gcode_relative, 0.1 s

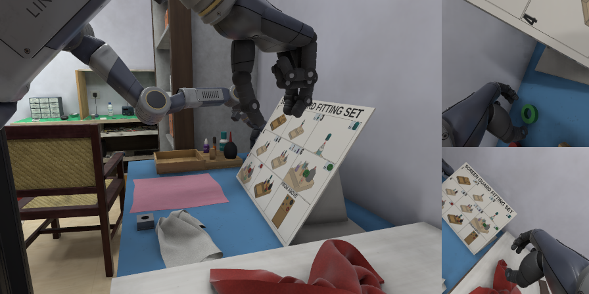R 418 -400 274, 20 4 -98, 96 17 20, 40, tips 15 19 124, 24 74 125, 6 74 125, -10 40 66, -21 39 59. L 696 210 56, 13 21 -97, -86 51 0, 58, tips 15 -10 124, 24 -83 125, 6 -83 125, -10 -40 66, -22 -39 59. Base. Camera 250 -722 310, 28 93 -23, 96 -28 0

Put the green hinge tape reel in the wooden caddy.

T1 G91 G1 X0.0 Y0.0 Z0.0 A0.0 B0.0 C0.0 S40.0
T2 G91 G1 X0.1 Y0.9 Z-10.7 A0.0 B0.0 C0.0 S57.8
